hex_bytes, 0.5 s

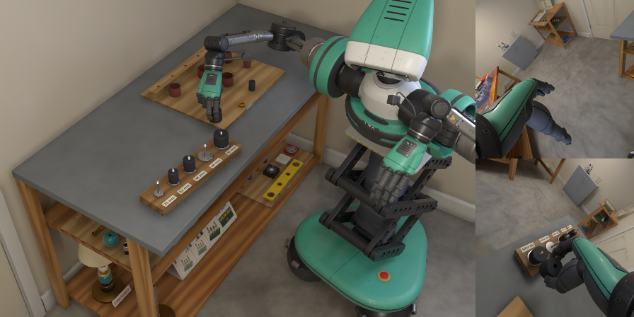R -66 1201 1564, 1 100 1, -20 1 -98, 37, tips 16 20 124, 24 72 125, 6 72 126, -10 43 56, -22 42 51. L 380 1029 1051, 0 100 0, 73 0 69, 96, tips 15 12 123, 21 -106 124, 4 -106 125, -13 -107 122, -28 -104 102. Base. Camera 1337, 0 67 74, 100 -1 0

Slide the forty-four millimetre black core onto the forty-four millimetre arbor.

7A9CBA7DB800800800C41800800800800800800800800800800800800800800800800800800800800800000800800800800800800800800800800800800800800800800800800
